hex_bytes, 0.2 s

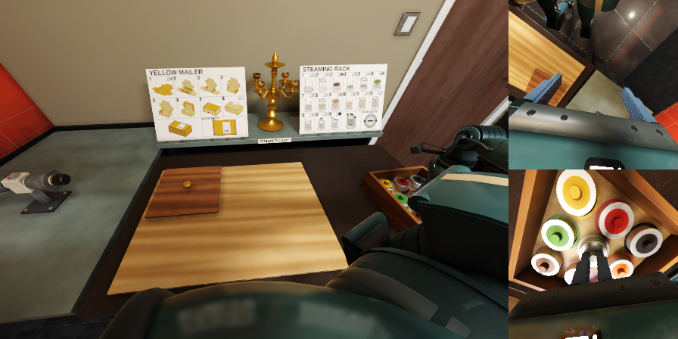R 543 428 359, 0 100 1, 60 0 80, 14. L -320 69 2, 0 100 0, -87 0 -50, 110. Base. Head -30 42. Camera 489, 0 67 74, 100 0 0

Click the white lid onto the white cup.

800800800800800800B96800800800800800800000800800800800800
